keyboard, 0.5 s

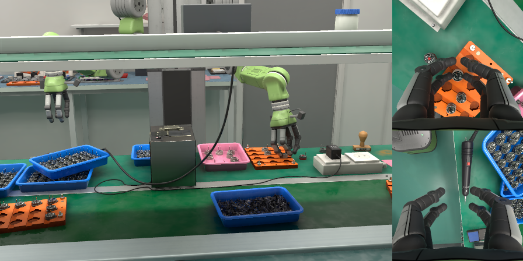R -499 369 1501, 1 100 0, 1 0 -100, 47, tips 18 -31 146, 18 31 146, -18 31 146, -18 -31 146. L 315 487 1420, 17 96 -20, -74 -1 -67, 6, tips 18 12 145, 18 -10 144, -18 -17 146, -18 19 146. Base. Camera 525, 0 27 96, 100 1 0

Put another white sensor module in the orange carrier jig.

L> f3
